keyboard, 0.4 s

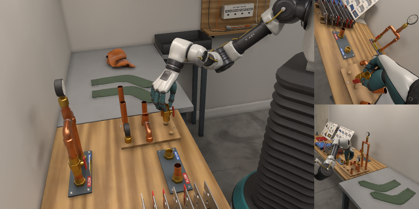R 14 527 862, 0 100 0, -69 0 -73, 19, tips 15 30 124, 21 63 125, 3 66 126, -13 59 121, -28 61 110. Base. Camera 1447, -2 52 86, 100 4 0

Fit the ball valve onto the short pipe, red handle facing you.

> d8 r20 s90 i1 j1 x15
